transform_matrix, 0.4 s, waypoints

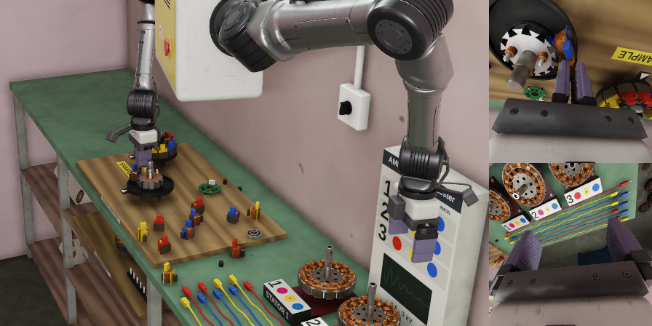R 301 -446 1134, 0 0 -100, 0 -100 0, 94. L -77 476 913, 0 -1 -100, -23 97 -1, 7. Base. Camera -350 -1648 1893, 24 88 -42, 97 -24 4
right matrix: 1.000 0.000 0.000 0.301 0.000 -1.000 0.001 -0.446 0.000 -0.001 -1.000 1.134; gripper: 0.094
left matrix: -0.974 -0.226 0.000 -0.077 -0.226 0.974 -0.012 0.476 0.003 -0.011 -1.000 0.913; gripper: 0.007
base: 0.000 0.000 0.000

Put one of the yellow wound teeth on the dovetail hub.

right matrix: 1.000 0.000 0.000 0.301 0.000 -1.000 0.001 -0.447 0.000 -0.001 -1.000 1.135
left matrix: -0.974 -0.226 -0.001 -0.077 -0.226 0.974 -0.006 0.476 0.002 -0.006 -1.000 0.901; gripper: 0.000
